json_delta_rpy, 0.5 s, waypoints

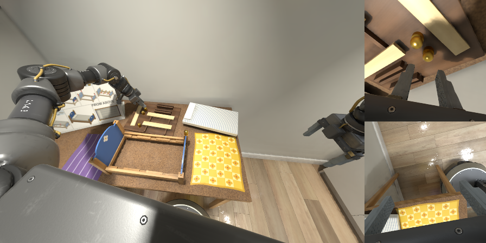R 449 -397 243, 0 0 -100, -98 -18 0, 110. L 654 437 79, 29 -31 -91, 73 68 0, 36. Base. Camera 124 20 638, 62 17 -77, 26 -97 0

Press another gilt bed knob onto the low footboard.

{"right": {"position": {"x": 0.2, "y": 0.2, "z": 0.0}}, "left": {"position": {"x": 2.9, "y": 0.5, "z": -37.1}}}
